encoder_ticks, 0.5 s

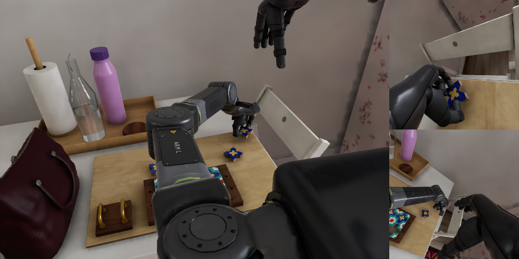R joints 130 14 -77 97 -93 102 -98, 437 21 409, 0 0 -100, 100 0 0, 96, tips 15 -12 123, 21 106 124, 4 106 125, -13 107 122, -28 104 102. L joints 88 7 -94 44 96 -43 -16, 677 -11 33, 0 0 -100, -66 75 0, 17, tips 17 -24 107, 17 -68 108, 6 -44 69, -10 -40 61, -21 -40 55. Torso joints 206. Base. Camera -105 248 621, 82 -9 -57, -15 -99 -6
3524,2209,1169,3153,986,3210,933,96,15,-12,123,21,106,124,4,106,125,-13,107,122,-28,104,102,3044,2127,982,2547,3145,1553,1866,17,17,-24,107,17,-68,108,6,-44,69,-10,-40,61,-21,-40,55,206,0,0,2048

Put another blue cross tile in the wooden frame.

3523,2209,1168,3153,986,3209,933,96,15,-12,123,21,106,124,4,106,125,-13,107,122,-28,104,102,3119,2349,892,2966,2974,1590,2190,14,17,-25,105,18,-65,106,6,-44,67,-11,-42,59,-21,-40,54,206,0,0,2048
